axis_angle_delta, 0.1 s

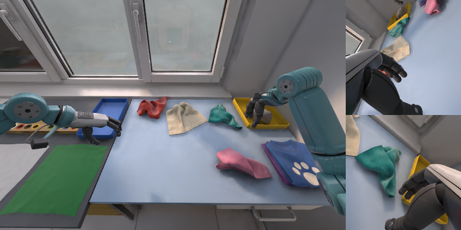R 594 -331 845, -17 3 -99, 97 -18 -17, 52, tips 15 11 124, 21 78 126, 4 79 125. L 504 245 838, 5 -7 -100, -50 86 -8, 60, tips 15 -9 124, 21 -84 125, 4 -84 125. Base. Head 0 43. Camera 218 0 1219, 73 0 -68, 0 -100 0

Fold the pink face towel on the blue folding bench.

right position: -2.5 3.1 -0.9; rotation: 0.20 0.98 -0.05 9.7; gripper: 4.9; thumb: 0.0 0.1 0.0; index: 0.0 -0.1 0.0; middle: 0.0 -0.2 0.0
left position: 0.0 0.0 0.0; thumb: 0.0 0.0 0.0; index: 0.0 0.0 0.0; middle: 0.0 0.0 0.0
base: 0.0 0.0 0.0
